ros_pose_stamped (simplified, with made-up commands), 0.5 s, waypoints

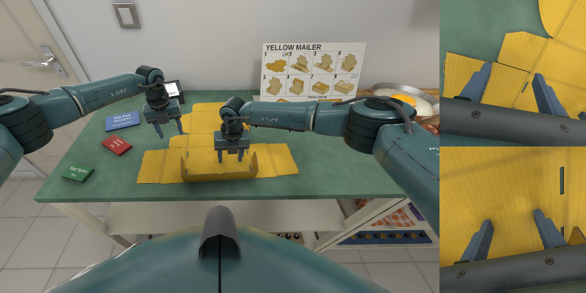R 509 -38 15, 1 0 -100, 8 -100 0, 60. L 586 177 69, 0 -8 -100, 20 -98 8, 60. Base. Head 0 48. Camera 105 0 524, 67 0 -74, 0 -100 0
right_pose: {position: {x: 0.5090, y: -0.0375, z: 0.0148}, orientation: {x: 0.999, y: 0.038, z: 0.003, w: 0.000}}
right_gripper: {position: 0.0597}
left_pose: {position: {x: 0.5865, y: 0.1774, z: 0.0691}, orientation: {x: 0.994, y: 0.100, z: -0.006, w: 0.041}}
left_gripper: {position: 0.0603}
base: {forward: 0.0000, left: 0.0000, turn_left: 0.000}
head: {pan: 0.000, tilt: 0.837}

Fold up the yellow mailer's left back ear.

right_pose: {position: {x: 0.5081, y: -0.0381, z: -0.0011}, orientation: {x: 0.999, y: 0.039, z: 0.000, w: 0.002}}
right_gripper: {position: 0.0600}
left_pose: {position: {x: 0.6029, y: 0.1768, z: 0.0509}, orientation: {x: 0.998, y: 0.036, z: -0.002, w: 0.047}}
base: {forward: 0.0000, left: 0.0001, turn_left: 0.000}
head: {pan: -0.001, tilt: 0.835}
